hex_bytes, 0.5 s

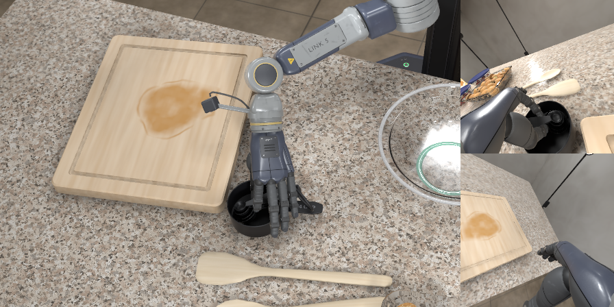R -179 1008 1338, 0 100 0, -93 0 -36, 96, tips 15 -12 123, 21 106 124, 4 106 125, -13 107 122, -28 104 102. L -76 1213 800, -15 97 -21, -18 18 97, 51, tips 19 -34 124, 22 -61 126, 4 -139 114, -15 -134 108, -36 -120 89. Camera 1264, -9 80 60, 99 11 0

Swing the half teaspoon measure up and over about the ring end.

8008008008008008000008008008008008008008008008008008008008008008007F67FE81F7F680D7E79FC800800800800800800800800800800800800800800800
